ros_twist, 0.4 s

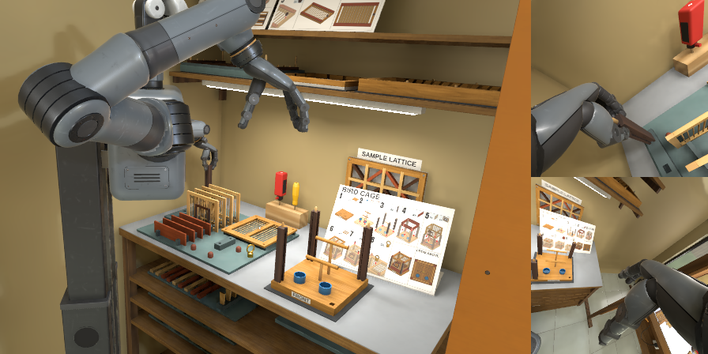R 301 -241 1441, 0 0 -100, 100 0 0, 96, tips 17 -13 122, 29 106 123, 6 107 125, -18 107 121. L 275 831 1046, 0 0 -100, -77 -64 0, 17, tips 17 -28 123, 25 -62 125, 6 -61 124, -13 -40 63. Camera 94 -1093 1588, 22 93 -29, 98 -21 6

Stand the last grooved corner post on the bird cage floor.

right_twist: {linear: {x: 0.000, y: 0.000, z: 0.000}, angular: {x: 0.00, y: 0.00, z: 0.00}}
right_gripper: {position: 0.096}
right_thumb: {thumb_x: 0.000, thumb_y: 0.000, thumb_z: 0.000}
right_index: {index_x: 0.000, index_y: 0.000, index_z: 0.000}
right_middle: {middle_x: 0.000, middle_y: 0.000, middle_z: 0.000}
right_ring: {ring_x: 0.000, ring_y: 0.000, ring_z: 0.000}
left_twist: {linear: {x: 0.000, y: 0.000, z: 0.004}, angular: {x: 0.00, y: 0.00, z: 0.00}}
left_gripper: {position: 0.003}
left_thumb: {thumb_x: 0.000, thumb_y: 0.000, thumb_z: 0.000}
left_index: {index_x: 0.000, index_y: 0.000, index_z: 0.000}
left_middle: {middle_x: 0.000, middle_y: 0.000, middle_z: 0.000}
left_ring: {ring_x: 0.000, ring_y: 0.000, ring_z: -0.007}
